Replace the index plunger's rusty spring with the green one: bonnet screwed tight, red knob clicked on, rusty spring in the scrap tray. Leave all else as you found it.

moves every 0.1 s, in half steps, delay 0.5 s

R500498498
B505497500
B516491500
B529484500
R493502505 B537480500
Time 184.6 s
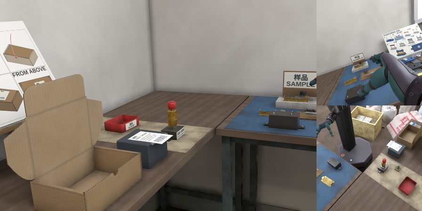C514 R629552529468548582583472549096t515488623i521606624m504606625r487607622l472604602e625455500

B536480500
B526485500
B511494500
hold
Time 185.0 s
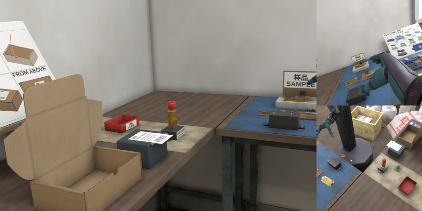C514 R624552537468548582583472549096t515488623i521606624m504606625r487607622l472604602e621455506

hold
hold
hold
hold
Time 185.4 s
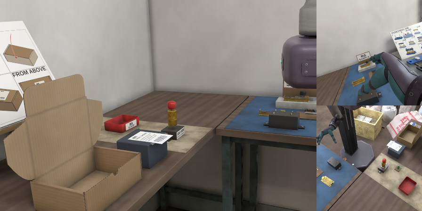C514 R616552547468548581582472549096t515488623i521606624m504606625r487607622l472604602e612455516

hold
hold
hold
Rr500499500
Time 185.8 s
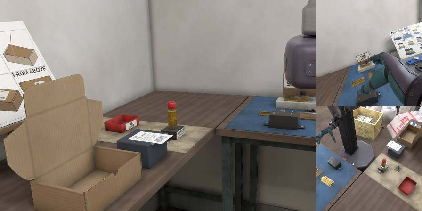C514 R617552545468548582583472549096t515488623i521606624m504606625r487607622l472604602e613455516

Ri501500500m501500500r500480501l501492504
Ri502500500m502500500r501448487l503463506
Rr502437457l507439486
Ri502500500r502458447l506446460
Rr502486460l505473455
Rr501499487l501496474
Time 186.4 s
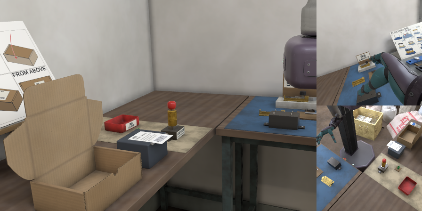C514 R617552545468548582583472549096t515488623i521606624m504606625r487602622l472603603e613455516

Rr500500498l500500491
R496498499t500505501i500493501m500494500r500500497l500501495
R480492498498498498500t500512501i500485501m500488500
R458482498494496497500t500512501i500486501m500488500
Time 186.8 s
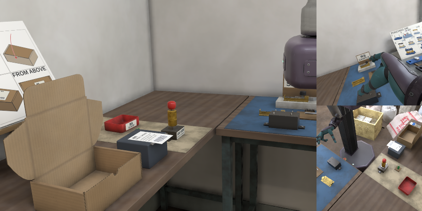C514 R617552545468548582583472549096t515488623i524605624m506606625r490540571l479538572e613455516

R425468498487490493500t500513500i500489500m500488500
R399456497481486490500t500512500i500489500m500488500
R378446497478482488500t500513500i500489500m501488500
R368442498474478487500t500513500i500489500m501488500
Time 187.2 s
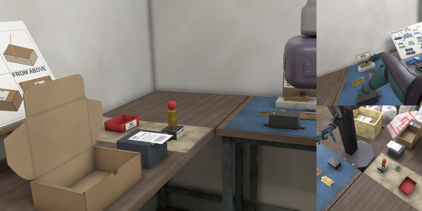C514 R617552545468548582583472549096t515491624i524601625m506603625r490540568l479539561e612455516

R364442499470476484500t500504500i500499500m500498500
R364440499466474483500t501518498i499492499m500492499r500500498l500500498
R364440499465474481500t500503500i500498500m500496500r499500500l500499500
R362440498465472481500t500502500i500497500m500497500r500500501
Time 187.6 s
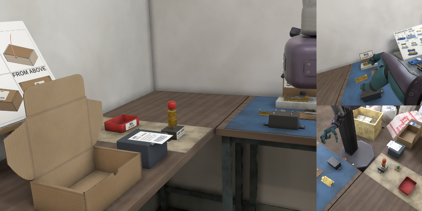C514 R605547545466555576579473555063t515507624i524584626m506587625r490540566l479539560e602443512

R360440498465472481500t499495500m500499500r500500501
R360440498465472483500t500497500
R362442498465474483500
R364442499466476485500e470462403
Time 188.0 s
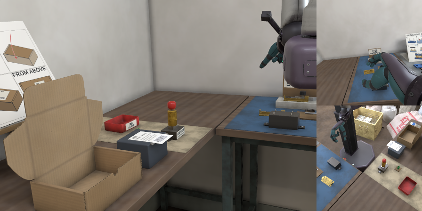C514 R583538545462570561568476569040t516522624i523575625m506578625r490540565l478539559e588422495

R366446499470476488500
R368452499474478489500
R374462499477480492500e479498482
R384474499481484492500
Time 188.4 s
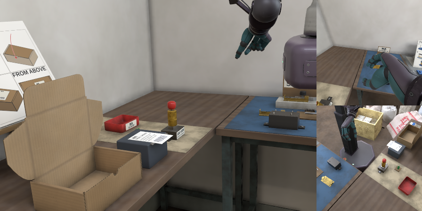C514 R561530544464584541555484582041t515519624i524575626m506575625r490540566l478538560e580408473

R405486496487490495500
R427494496
R452498495
R474500497
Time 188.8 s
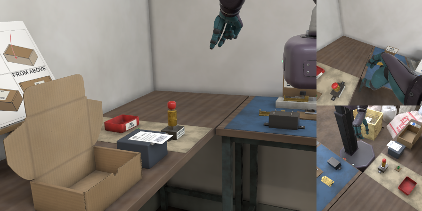C514 R540522543467592522544494590042t515518624i524575626m506575625r490540566l478538560e575405463

hold
hold
hold
hold
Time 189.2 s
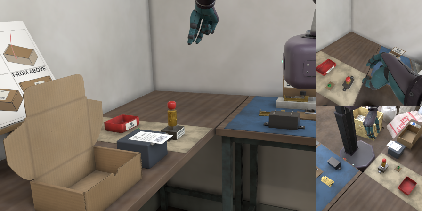C514 R523519543468594514539500592042t515518624i524575626m506575625r490540566l478538560e572407466

hold
R504498499
hold
R507498497
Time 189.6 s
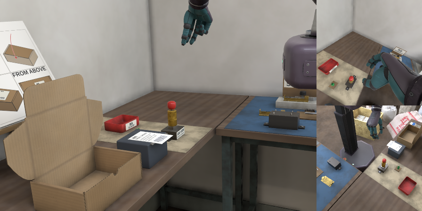C514 R521519543468594513538500592042t515518624i524575626m506575625r490540566l478538560e572407466

R505498497
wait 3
R502506500e500508500
R502520500e500522500
R502538500e500538500
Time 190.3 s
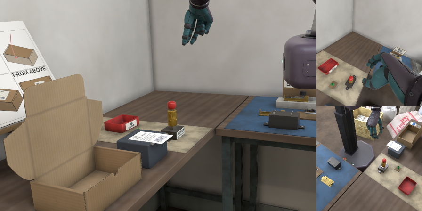C514 R522519542468594513538500592042t515518624i524575626m506575625r490540566l478538560e572407466

R502554498e497552504
R502564498e495558505
R502566498e495560505
R502560498e497558504
R502556498e498556502
R502554498e500554500
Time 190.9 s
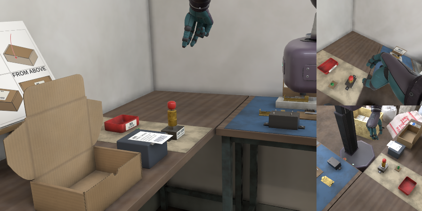C514 R522523542468594513538500592042t515518624i524575626m506575625r490540566l478538560e572412466

R502552498e500554500
R502550498e502554498
R502552500e500554500
R502550500e500554498
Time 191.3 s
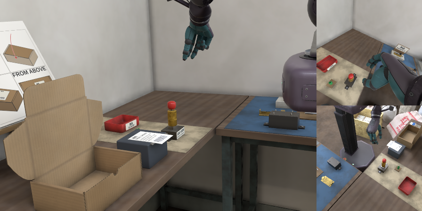C514 R522535542468594513538500592042t515518624i524575626m506575625r490540566l478538560e571421467

R502552500e500554498
R502544498e505552495
R502534498e507544493
hold
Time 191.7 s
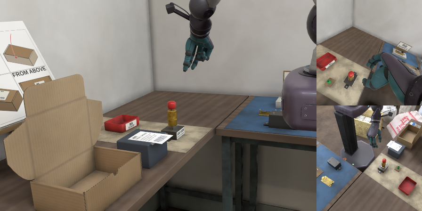C514 R522544542468594514538500592042t515518624i524575626m506575625r490540566l478538560e571430467

hold
hold
hold
R489508506
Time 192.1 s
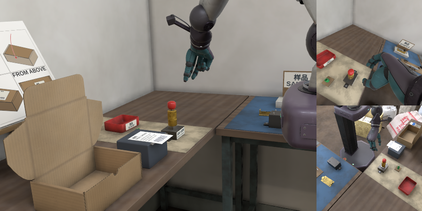C514 R522551542468594513538500592042t515518624i524575626m506575625r490540566l478538560e572439466

R475516514
R457528524
R447536531
R447542531
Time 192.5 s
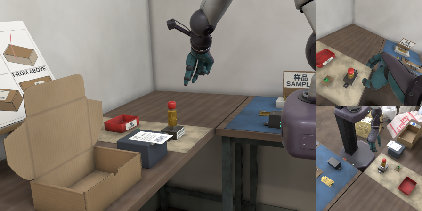C514 R522552542468594514538500592042t515518624i524575626m506575625r490540566l478538560e572440466

R454546526
R468540516
R482532509500500500500
R491518504
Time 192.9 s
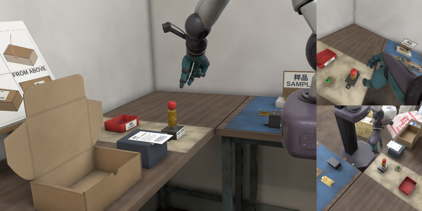C514 R515557546468594513538500592042t515518624i524575626m506575625r490540566l478538560e568443471

R498510502
R500504500
hold
hold
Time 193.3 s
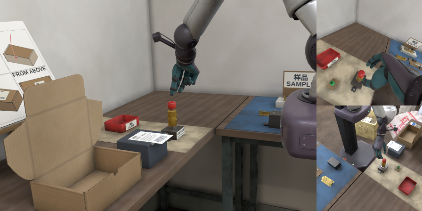C514 R510563549468594513538500592042t515518624i524575626m506575625r490540566l478538560e561449477

R498510502i500499500
R493522503t500505500i500497500m500498500r500500499l501501499
R491536506t500500501i500499500m500500501r500501500l501501500
R488540508t500501500m500499500r500500501
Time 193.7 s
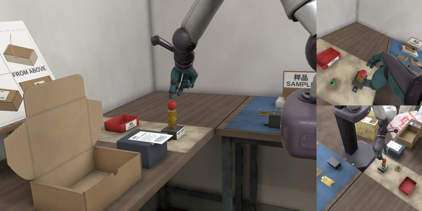C514 R509564549468594513538500592042t515518624i524575626m506575625r490540566l478538560e560450478

R489538506t500499500i500501500r500500501
R491532504
R494520501
hold
hold
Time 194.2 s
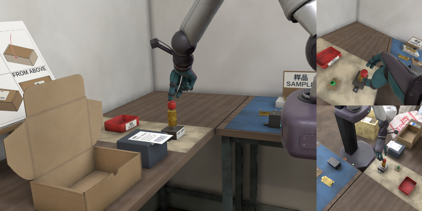C514 R508568550469594513538500592039t515520625i524573626m506575626r490540566l479539559e557453480

Rt500505500i500494500m500495500
hold
Ri500494500
Rt500504500i500494500m500495500
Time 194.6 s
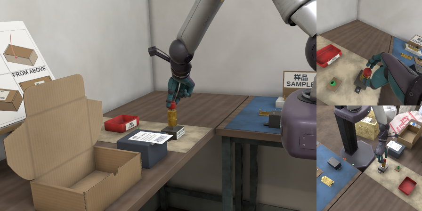C514 R506573551468594513538500592039t515520624i524574626m506574625r490540566l479539560e554455482

Rt500504500i500494500
Ri500499500m500501500
Rt499500500i500497499m500499500
Rt501514496i499491497m499492497r500500498l500500499
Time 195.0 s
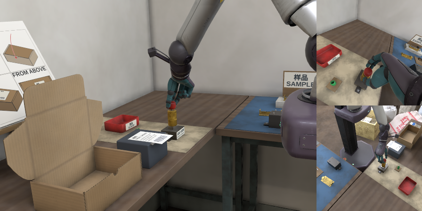C514 R506573551468594513538500592030t515524624i524569626m506570625r490540566l479539560e554455482

Rt503528490i498483494m499484494r500500497l500500497
Rt504537483i497478492m499480491
Rt504535484r500500497l501500497
Rt504535484r500500497l501500498
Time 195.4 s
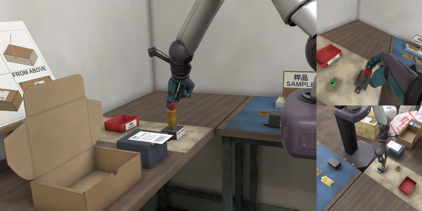C514 R506573551468594513538500592026t515527624i524566626m506569626r490540566l479539560e554455482

Rr500500497l501500498
Rr500500497l500500498
hold
Ri495480492r500501497l500500498
hold
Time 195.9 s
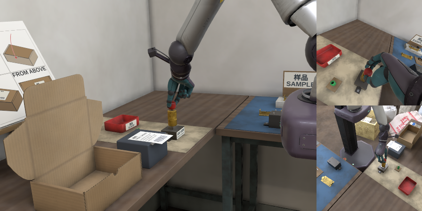C514 R506573551468594513538500592021t515529624i526563625m506567625r490540562l479540556e554455482

R502496498
R502492498t505535484r499501498l500501498
R502488498
R502482498
R500480498r500502499l500501499
R500472498
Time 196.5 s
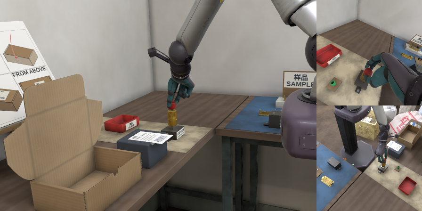C514 R506573551468594513538500592021t515530624i525564625m506567625r490541558l479540553e554455482

R502474498
R502480498
R502482500
R502484500
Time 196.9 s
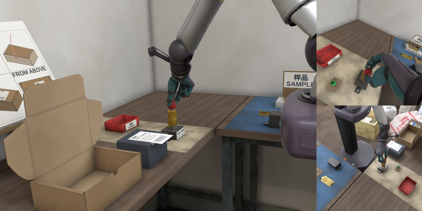C514 R506572551468594513538500592021t515529624i525564625m506567625r490542556l478541551e555455482

hold
R502494500
hold
hold
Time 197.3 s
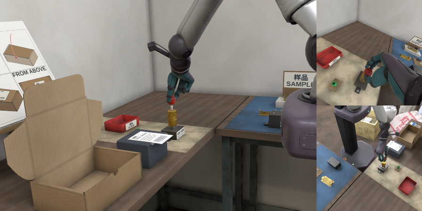C514 R506568551468594513538500592021t515529624i525564625m506567625r490543556l478541551e557453480

hold
R487496504t505532487i496481493m499482493
R471494513t505529488i496482493m500484493
R447494525t504528489i496483494m500485494
R426502535t503527490
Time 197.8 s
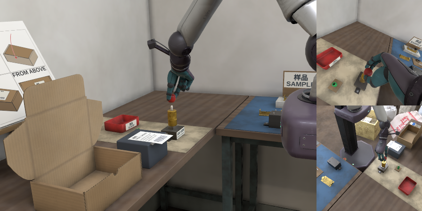C514 R506567551468594513538500592021t515529624i525564625m506567625r490543556l478541551e558452480

R417526539t503526491i497484495m499486495
R415554539t503525491m499487495
R422578536i497485495
R429592531
R438596529t503525491m500488495
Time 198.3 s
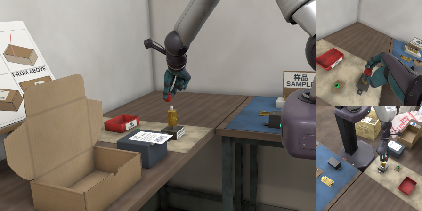C514 R499566555469594513538500592022t516529624i524564625m507566625r490543556l478541551e555455483

R446596526
R457588520
R469578514
R482564507
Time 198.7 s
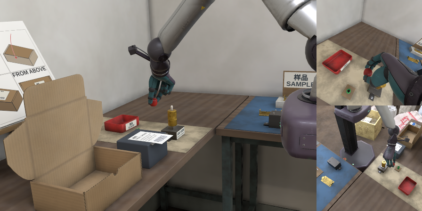C514 R487575560469594513538500592022t516528624i524564626m506566625r490543556l478541551e546468491

R491552502t502519494i498489497m500491497
R498534500t500506498i499496499m500497499
Rt500499500i500501500m500501500
Rt500497500i500503500m500503500
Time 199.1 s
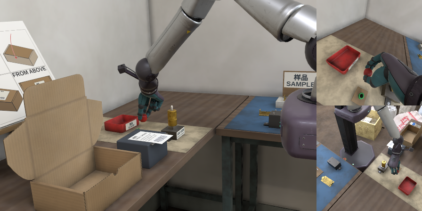C514 R478592565469594513538500592022t516528624i524564626m507566625r490543556l478541551e538483495

R502502498t500496500i500505500m500505500
Rt500494500i500508500m500507500r500498504l500499503
Rt499496500i500506499m500504500r500499504
Ri500503499m500501500r500498507l501498506
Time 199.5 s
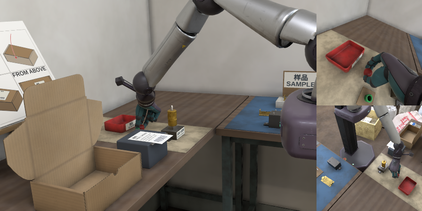C514 R476599565468594513538500592024t516527624i524565626m507567625r490543556l478541551e536488496

Rt499500500l501499503
Ri500499500r500500504
Rr500500502l500500502
Rr500500502
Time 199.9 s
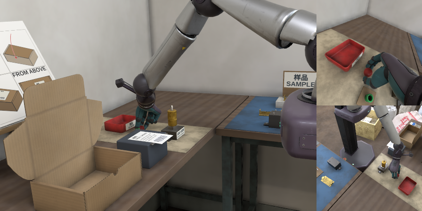C514 R476599565468594513538500592037t516521624i524572626m507573625r490542559l478541553e536489496

hold
Rr500500502l500500502
hold
hold
